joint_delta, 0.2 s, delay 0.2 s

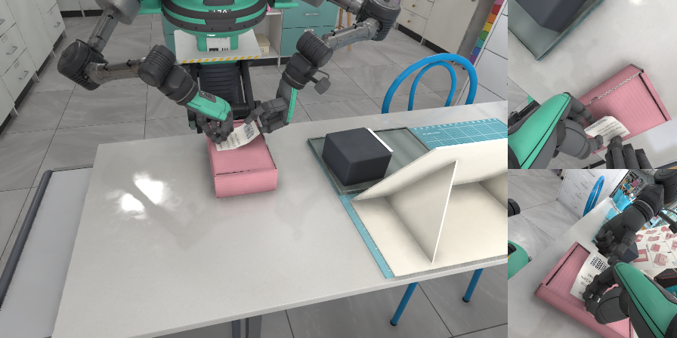R joints 54 35 -43 102 81 -81 -44, 477 -60 829, 1 2 -100, -2 100 2, 0, tips 15 40 122, 24 49 124, 5 49 124, -10 42 60, -22 40 54. L joints 77 48 -74 107 94 -70 147, 475 29 852, 0 -91 -40, 10 -40 91, 9, tips 15 -30 124, 15 -64 126, 7 -43 74, -10 -40 66, -21 -39 59. Torso joints 190. Base. Camera 1125 -108 1284, -74 16 -65, 20 98 2

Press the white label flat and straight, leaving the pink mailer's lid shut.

R496501497495497501495500t499502500i500501501m500500500r500500500l500501499 L500496500494500499498499t500499500i500500500m500501500r500500499l499500500 B500500500
